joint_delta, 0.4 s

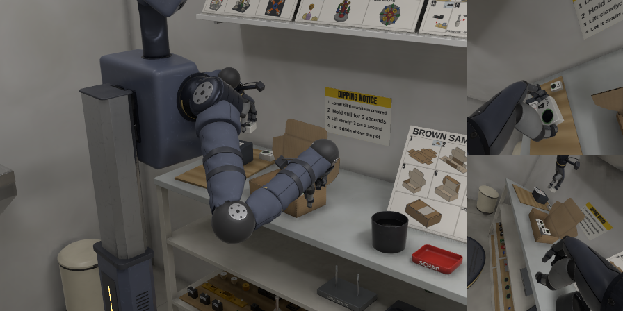R joints -41 42 40 134 90 -73 -49, 291 -320 163, 9 11 -99, 57 81 14, 12, tips 16 28 125, 15 66 125, 7 44 74, -10 40 66, -21 39 60. L joints 56 43 -62 119 31 -104 86, 521 203 201, 1 1 -100, -88 -47 -1, 53, tips 15 -12 124, 24 -80 126, 6 -80 125, -10 -41 57, -22 -41 52. Torso joints 841. Base. Camera -806 -1396 878, 58 73 -36, 77 -63 -4

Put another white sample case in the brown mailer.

R500499499499499501498501t500500500i500500500m500500500l500500500 L483374413538440468516486t500481498i500509499m500510498r500498499l500499499 B500500500
